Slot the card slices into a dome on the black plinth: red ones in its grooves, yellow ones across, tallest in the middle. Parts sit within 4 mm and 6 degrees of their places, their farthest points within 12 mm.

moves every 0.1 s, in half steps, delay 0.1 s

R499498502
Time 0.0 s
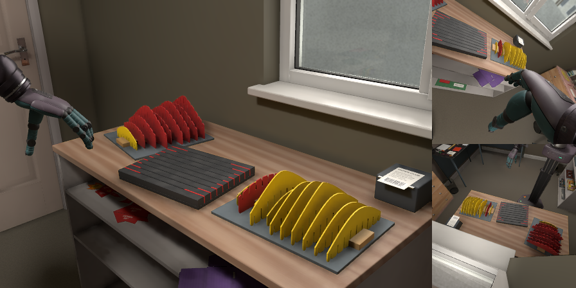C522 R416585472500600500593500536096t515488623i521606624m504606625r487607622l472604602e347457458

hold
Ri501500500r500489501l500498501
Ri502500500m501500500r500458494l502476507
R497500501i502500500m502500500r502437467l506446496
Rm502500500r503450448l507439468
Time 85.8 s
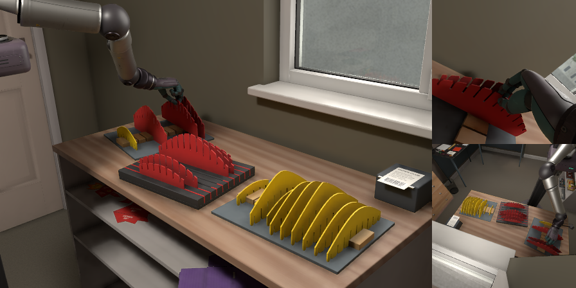C522 R458622683535591522577458549000t515541624i524554625m506554625r490541559l479540553e426534585

R504422502479500531500e511414497
R503424503479500531500i499495498r499501499l500501499
R501432501485498525500
R500436494
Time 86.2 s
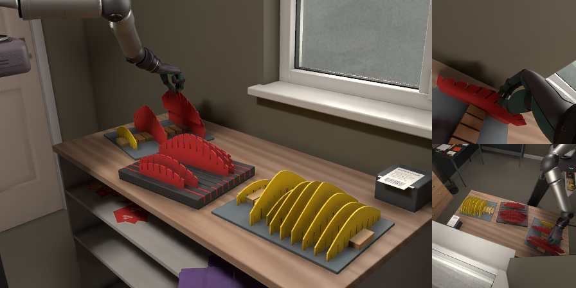C522 R458611683520597512582477552000t515540624i524554625m506554625r490542557l478541552e428520584

R501430472496498507500
R503422445497496503500
R505426412499494501500e519436410
R506440387500492500500
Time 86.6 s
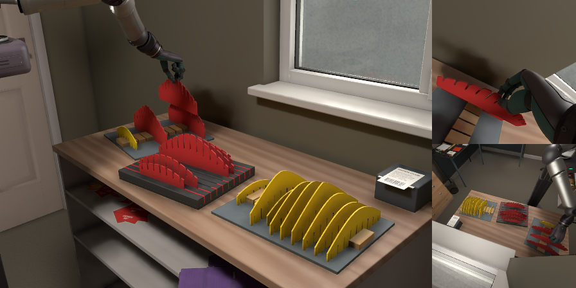C522 R458600680513599509583484554000t515540624i524554625m506554625r489543556l478542551e430509580

R505460369500490500500
R506474362500490500500
R505488360500490500500e498466370
R505494360500490500500e491476368
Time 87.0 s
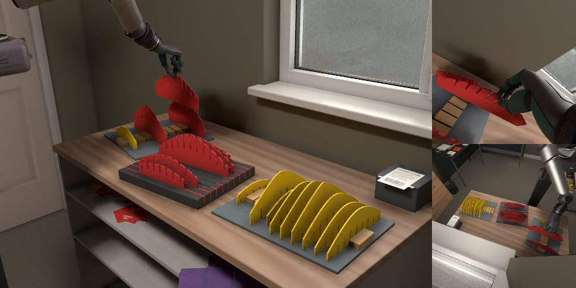C522 R460591660513599509579484559000t515540624i524554625m506554625r489543556l478542551e432499560

R505496360500490500500e482480371
R505496360499490501500e472472372
R505498360499490501500
R505498360500490500500
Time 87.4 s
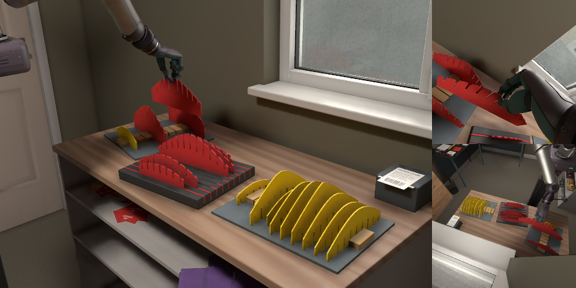C522 R461591636512599510576484563000t515540624i524554625m506554625r489543556l478542551e430495538

R504500359500490500500
R504500359501488501500e442474390
R504500361499488501500e438474396
R505500360499490501500e433474403
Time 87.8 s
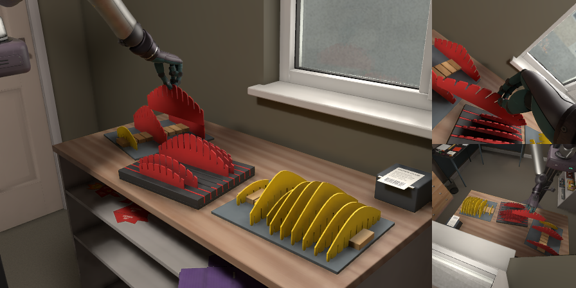C522 R462590613512599511572484568000t515540624i524554625m506554625r489543556l478542551e422490518

R504504361500490500500e433478415
R505510363500490500500e433482420
R505522363500490500500
R505534369500490500500
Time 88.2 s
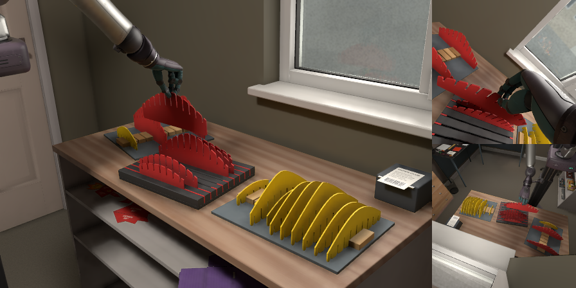C522 R463591590511599511568484572000t515540624i524554625m506554625r489543556l478542551e410487502

R503556387500492500500
R501570411500494500500
R500570448500496500500
R499556473
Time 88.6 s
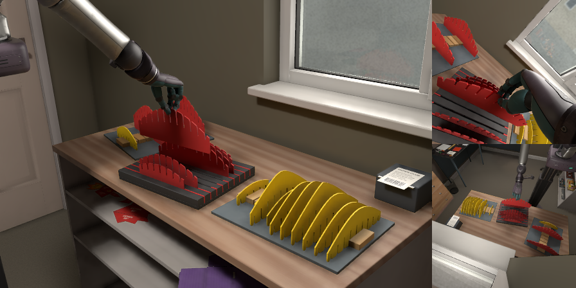C522 R464599570510599512564484575000t515540624i524554625m506554625r489543556l478542551e402492492

R499534493t501513495m500495498r500501499
hold
hold
hold
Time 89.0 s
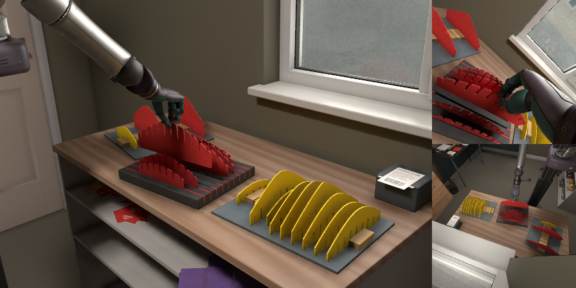C522 R464607566510599512563484576000t515541624i524554625m507554625r490543556l478542551e402499489

hold
R499510501499502501500
R499522501496504501500
R499546501
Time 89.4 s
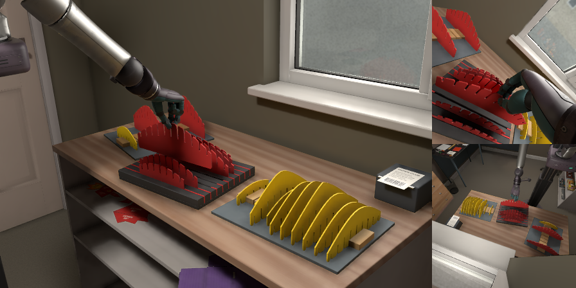C522 R464607566510599512563484576000t515541624i524554625m507554625r490543556l478542551e402500489

R499560501497504500500
R499562501
R499548501
R499528501
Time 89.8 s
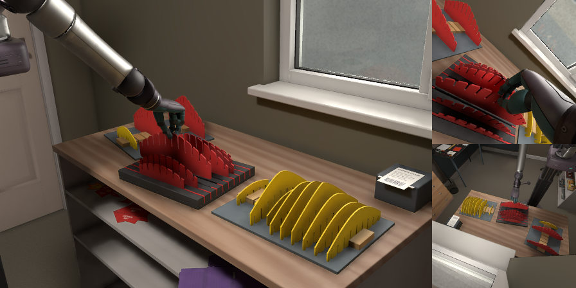C522 R464616566510599510565486575000t515541624i524554625m507554625r490543556l478542551e404508489

hold
hold
hold
hold
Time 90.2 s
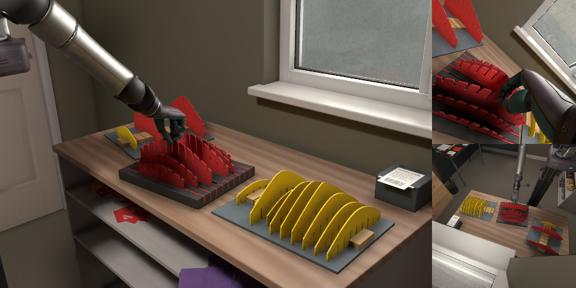C522 R465620566510599510565486574000t515541624i524554625m507554625r490543556l478542551e404512489

R497500500500502500500
R497504500
R497512500
R496518501
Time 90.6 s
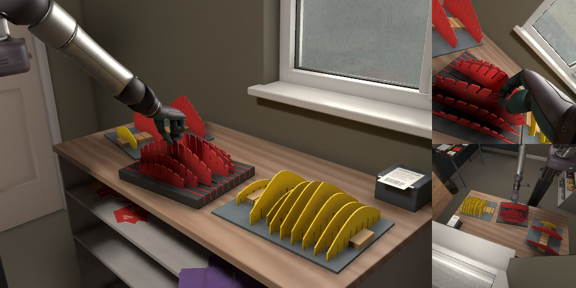C522 R464621566510599510566486574000t515541624i524554625m507554625r490543556l478542551e404512489

R491518505
R487514510
R487516510
R490518507
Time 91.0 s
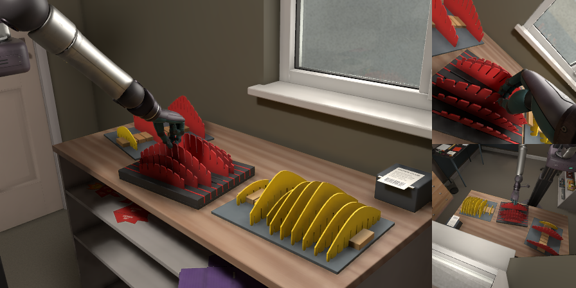C522 R464623567510599510566486574000t514541624i524554625m507554625r490543556l478542551e404515489

R497522500
R503522494
R504518493
hold
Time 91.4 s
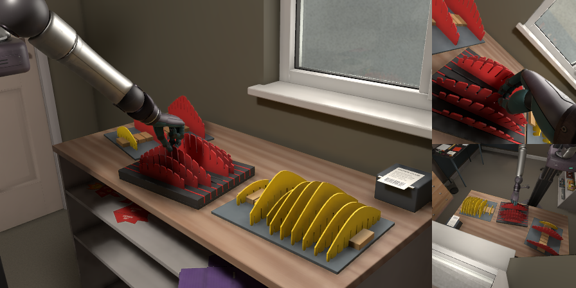C522 R464626567510599510566486574000t514541624i524554625m507554625r490543556l478542551e403518489

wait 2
Rt501509497i499496499m499495498
R499502501t500503499i500499499m500498499
R499500501t500499500i500501500m500501500
R499498501t500497500i500503500m500503500
R497484500t500497500i500503500m500503500
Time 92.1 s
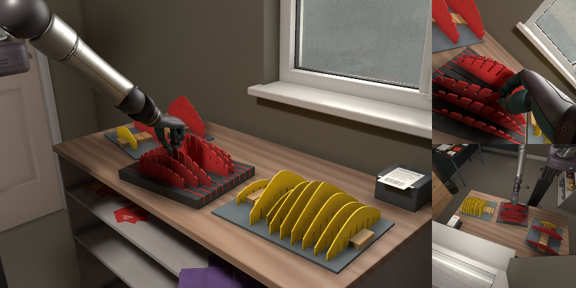C522 R464627567510599510566486574000t514540624i524555625m507555625r490543556l478542551e404519489

R497466503
R494440511t500498500m500502500r500499502l500499501
R489422529501502499500t500498500r501496503l500500503
R479424562501504499500t501498500i500501500r500499505l500499504
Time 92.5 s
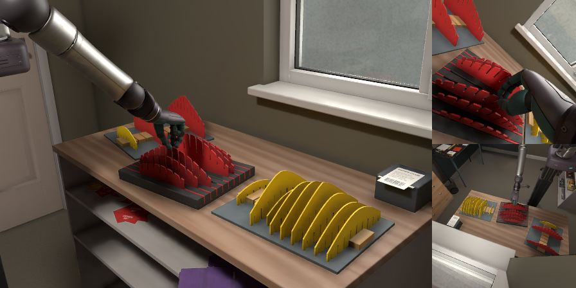C522 R464622567510599510566486574006t514537624i524557625m507558625r490543556l478542551e404514489

R468438594501508499500i500501500r500499503l501497504e518486519
R459460619501510499500i500501501r500500502l501498505e528520523
R453476630503510497500r500501504e535552531
R453486633503510497500r500501504e543566542
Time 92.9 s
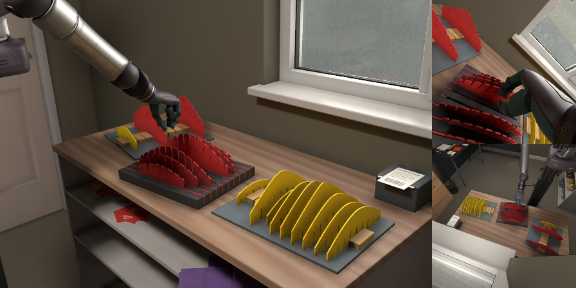C522 R460611580511599510569485571008t515535624i524558625m506559625r490541561l478539556e406509491

R453490633504510496500l500500502
R454490635504510496500r500500502
R451490635504510496500r500499501e554572581
R453490633502510496500e554572592
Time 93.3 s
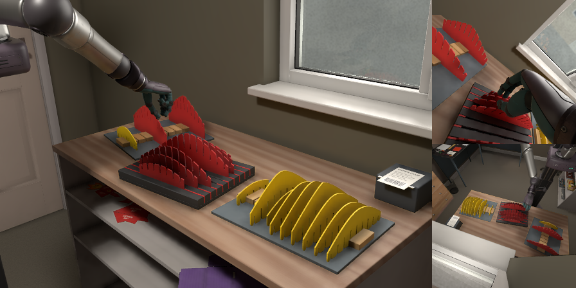C522 R452609602513598512572482567008t515535624i524559626m506559625r490541565l478539560e414521500

R451490635502510496500r500499501e552572605
R453490633503510497500e548568617
R453490633503510497500e543560627
R453490633503510497500e536554634
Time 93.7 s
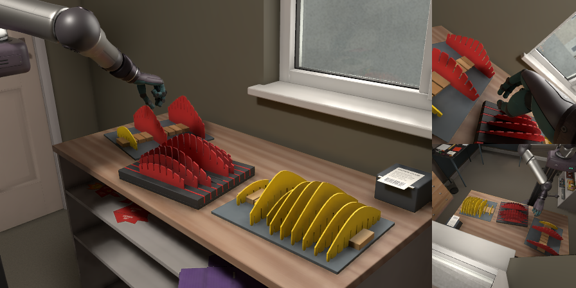C522 R445608625516598512576480562008t515535624i524559626m506559625r490540566l478539560e423532517

R453490633504510496500e526552644
R451494635504510496500
R453502630504510496500e517516657
R459522614503510497500e508512644
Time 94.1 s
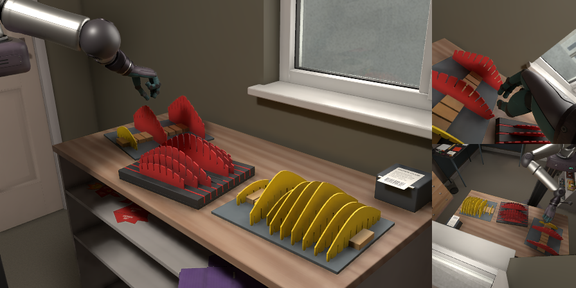C522 R438607648518598513579478557008t515535624i524559626m506559625r490540566l478539560e429541540

R465540591503508497500e494522619
R479550556e487530573
R488546528e488528539
R496532507e493518515
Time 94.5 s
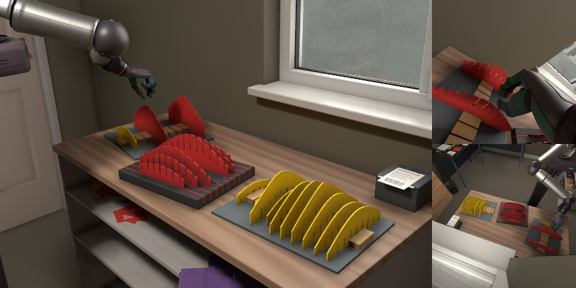C522 R432612665520597513582476553008t515535624i524559626m506559625r490540566l478539560e429544561

Re496510504
hold
hold
hold
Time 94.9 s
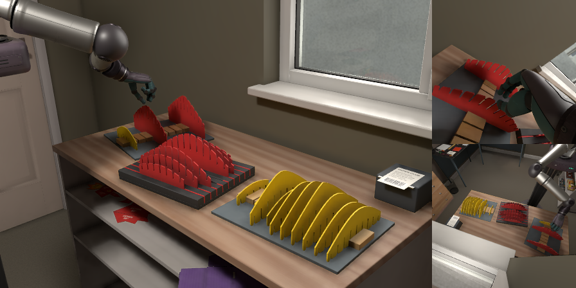C522 R431616666520597513581476553008t515535624i524559626m506559625r490540566l478539560e428546562

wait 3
R500498497
hold
hold
R500512497e503490511
R500524497e505482517
R500534497
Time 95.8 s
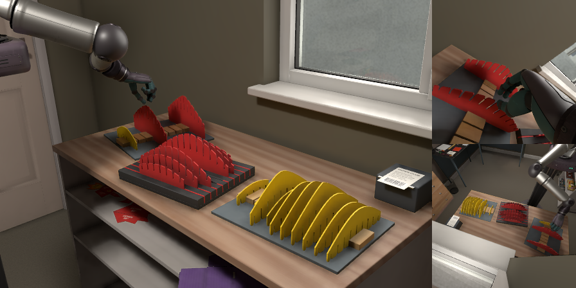C522 R431617666520597513581476553008t515535624i524559626m506559625r490540566l478539560e428546562

R500534497t500503501i500494500m500495500
R500524497
R499514499t500504500i499494500m500495500
R499504499t500506500i499496500m500495500
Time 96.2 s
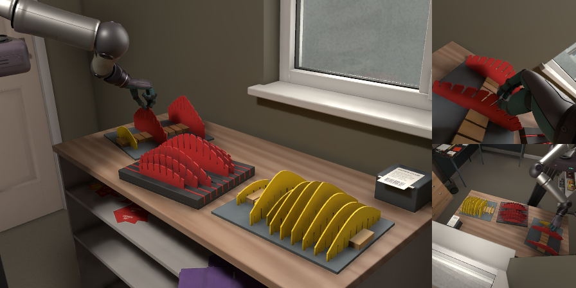C522 R432622666520597513582476553003t515537625i524555626m507555625r490540566l478539560e428545565

R499502499t500504499i499497499m500499500
Rt501509497i499495498m499497498r500500498l501500498
Rt501514494i498492496m499494496r500500497
Rr500500497l501501497
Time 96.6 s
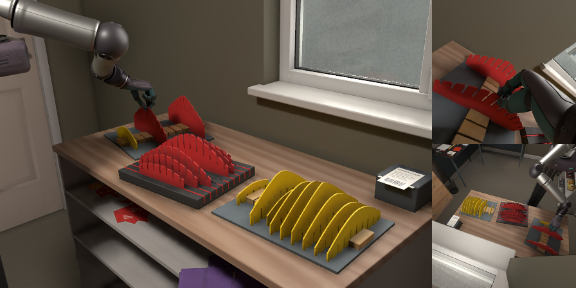C522 R432623666520597513581476553000t515539625i524553626m506554626r490540566l478539559e428545565

Rt501514495i498491497m500493497r500500497
R499490499i498491497r500500497l501500497
R499476499r500500497l500500498
R502448493r500500497l500500498
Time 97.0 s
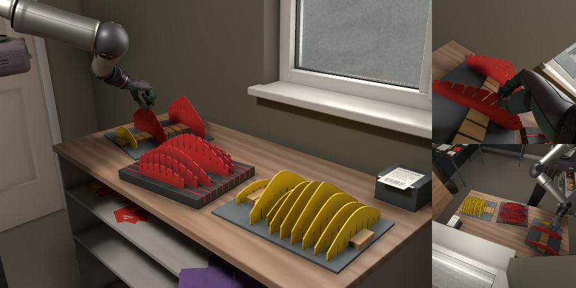C522 R432623666520597513582476553000t515539624i524552626m507553625r490540561l479540556e428545565

R506416483500498500500r500500497l500500498e518452475
R515396461499496501500e523436445
R526392431499494501500t502515495r500501498l500501498e522424416
R535404406497492503500e517416387
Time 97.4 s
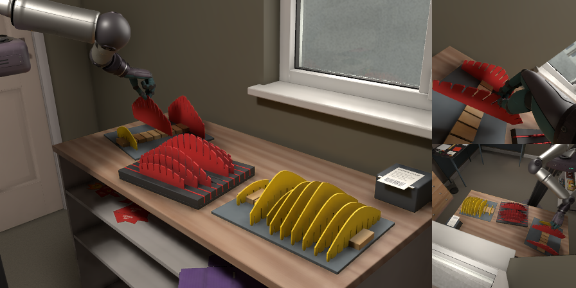C522 R433609662520597513581476554000t515539624i524552626m507553625r490540558l479540553e430539561

R541418389497490503500e506416370
R546430382497488503500i498493497r499501499l500501499e492420361
R547440375497488503500e478420355
R549448374497488503500
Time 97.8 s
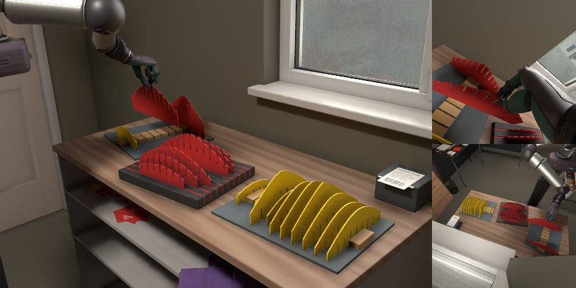C522 R440596644518598513578478559000t515539625i524552626m507553625r490541557l478541552e432525541

R550456370496488504500r500501499e453414363
R550460370496488504500
R552464368496488504500
R549466368497488503500e428400403
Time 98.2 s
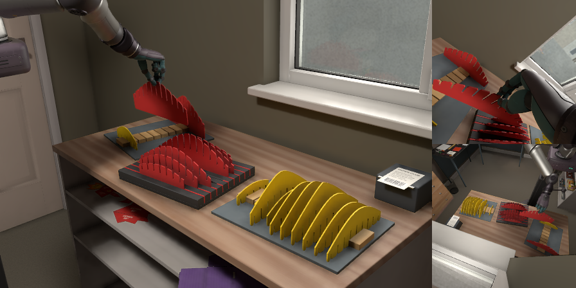C522 R449588623515598512574481565000t515539624i524552626m507553625r490542556l478542551e425510517

R550470367497488503500e423396419
R550474367498488504500e424394440
R552482366498488504500
R550490367498488504500
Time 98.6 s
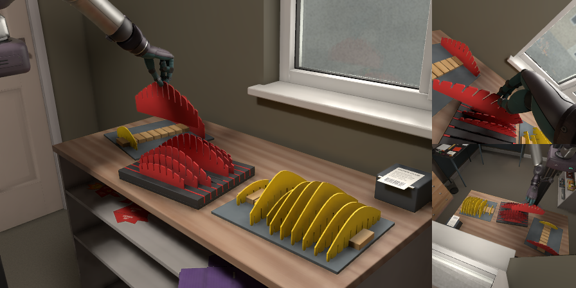C522 R458584600512599511569483570000t515539624i524552626m507553625r490542556l478542551e413493502

R552502368497488503500
R546522380497488503500
R540548396497490503500
R526562426
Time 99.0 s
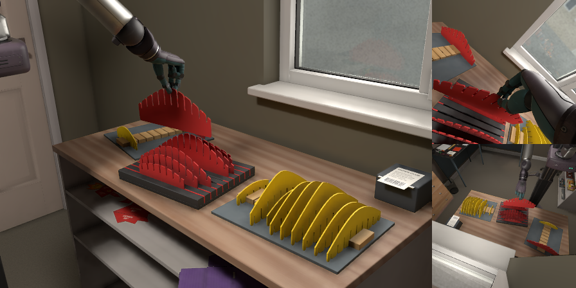C522 R466585579510599511565485575000t515539624i524552626m507553625r490542556l478542551e405477502

R514562459499496501500
R503544483
R499524496m499493496r500501500
hold
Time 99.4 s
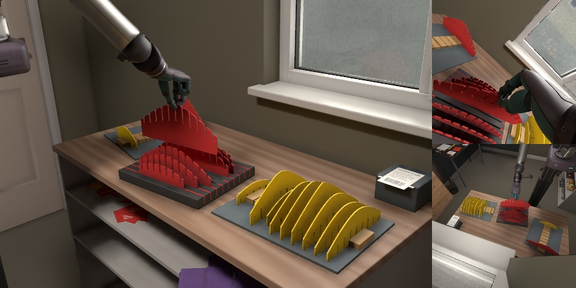C522 R469595571508599511563486577000t515539624i524552626m507553625r490542556l478542551e406483501

hold
hold
hold
hold
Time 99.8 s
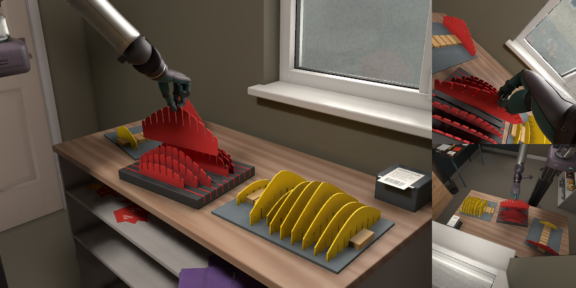C522 R469595571509599510563487576000t515539624i524552626m507553625r490543556l478542551e407484500

R497498503
R496498504
hold
hold
hold
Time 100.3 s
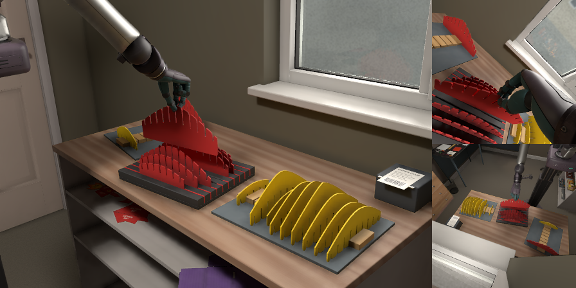C522 R469595572509599510563487576000t515539624i524552626m507553625r490543556l478542551e407484500

R497504500500502500500
R499512499499504501500
R501528499497508503500
R501542499497510503500
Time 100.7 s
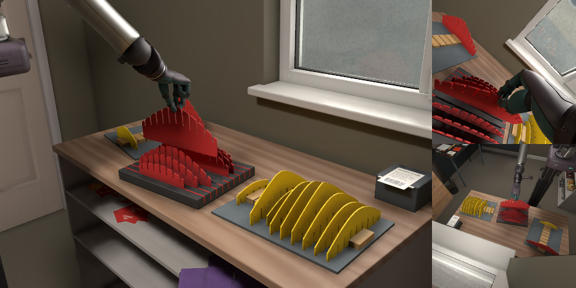C522 R469597572508599510564487576000t515539624i524552626m507553625r490543556l478542551e407485500

R500554500
R500562500
R499564499499502499500
R497564500
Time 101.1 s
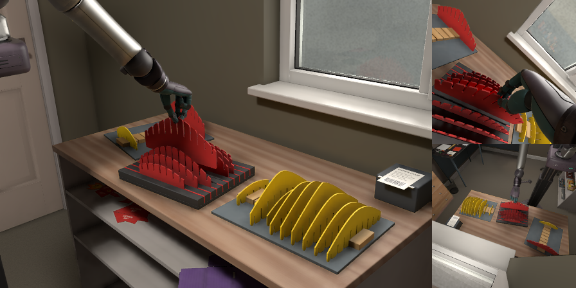C522 R469606571507599509567489573000t515539624i524552626m507553625r490543556l478542551e409493498

R497552500
R499536501
R499520501
hold
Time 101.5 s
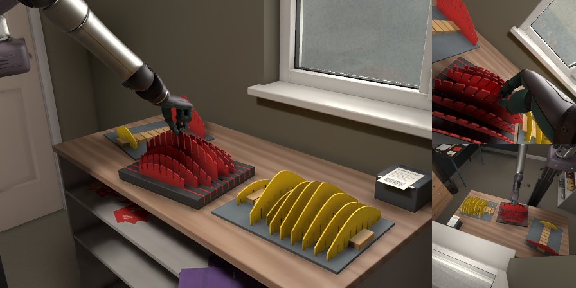C522 R469615571508599508567489573000t515539624i524552626m507553625r490543556l478542551e410504496

hold
hold
R496500501
R496502501
R496510501
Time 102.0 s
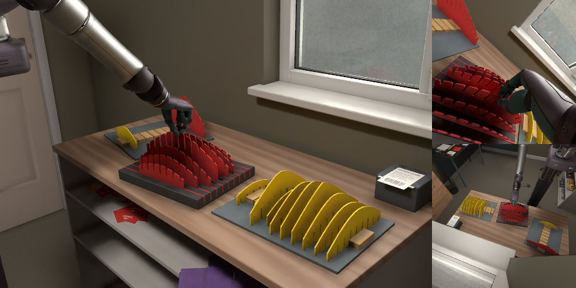C522 R470615571508599508567489573000t515539624i524552626m507553625r490543556l478542551e410506496

R496516501499500501500
R490518507
R486514511
R486516511
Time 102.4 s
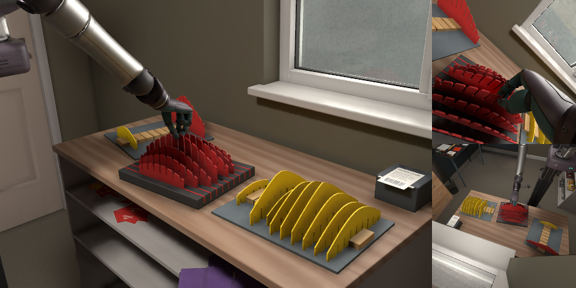C522 R469618572507599508567489573000t515539624i524552626m507553625r490543556l478542551e410507496

R490518507t503515495i498494498
R497522500
R506522494
R506518492
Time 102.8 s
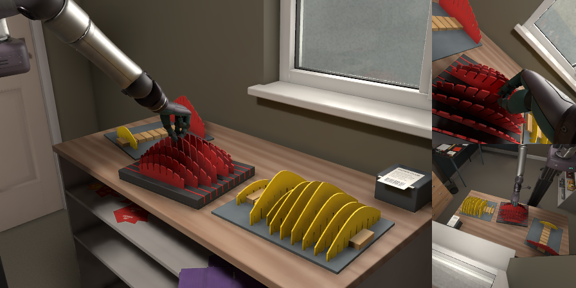C522 R468620573507599507567490573000t515540624i523552626m507553625r490543556l478542551e410511495

hold
R499506499
hold
hold
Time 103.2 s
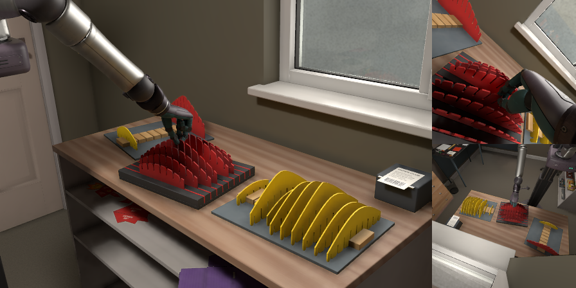C522 R469622572507599507567490573000t515539625i524553626m507554625r490543556l478542551e411512496

Rt502507498i500496499m499496499
R497502500t501500500i500499500m500499500
R497500500t500498500i500502500m500502500
R497498500t500496500i499505500m500504500
R497484500t500495499i500508500m500506499r500499502l500499501
R497468503i500506500m500504500r500498504l500498504
R497446517501500499500t500499500i500502499r500499503l500499503e497460500
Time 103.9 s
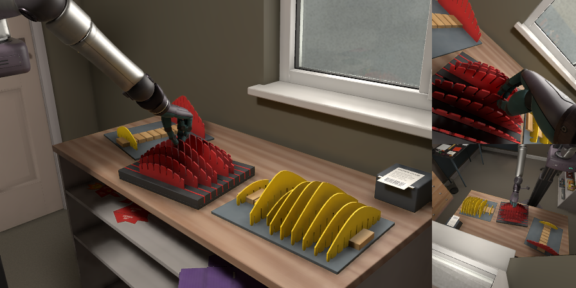C522 R469621572507599507567490573008t515535624i523559626m507558625r490542557l478541552e411511496

R496432540501502499500r500499506l501499506e501458507
R495436573503504497500
R494450605503506497500r500499505l501499504
R492468626503508497500r500500502
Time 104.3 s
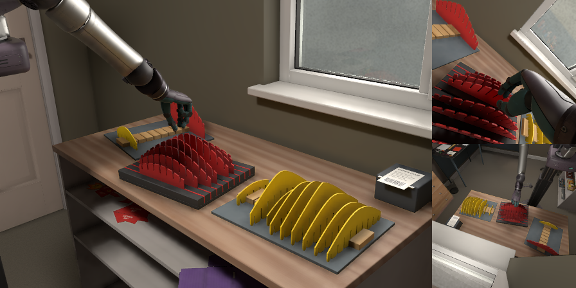C522 R469611579508599508568488572010t515534624i523559625m507560625r490541564l479539558e411505497

R494480636503508497500r500500502
R494486638503510497500r500500501e542576553
R492488640504510496500
R491488638503510494500
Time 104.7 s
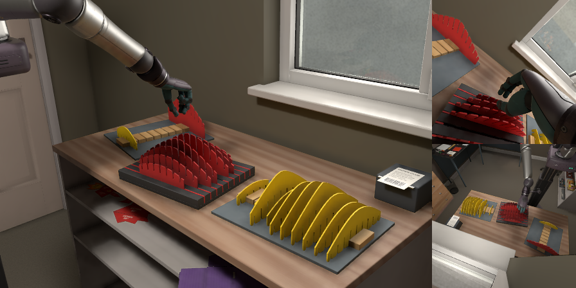C522 R468608602510599509572486568010t515534624i523559625m507560625r490540566l479539559e417513504

R492488637503508494500e544566587
R491488638503508494500
R491490638504508496500
R491490638504510496500e537542614
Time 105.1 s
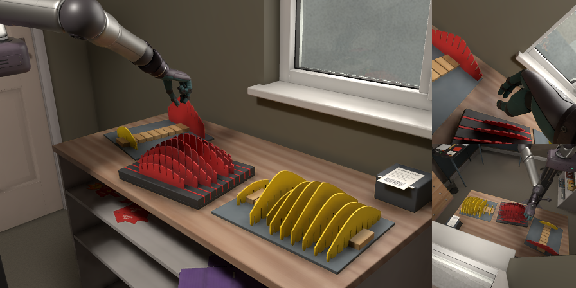C522 R467606625513599510575483564010t515534624i523559625m507560625r490540566l479539559e425524517

R492490637504510496500e531538620
R492490637503510494500e524536624
R492488637503508494500e518526629
R491488638503508494500e509524632
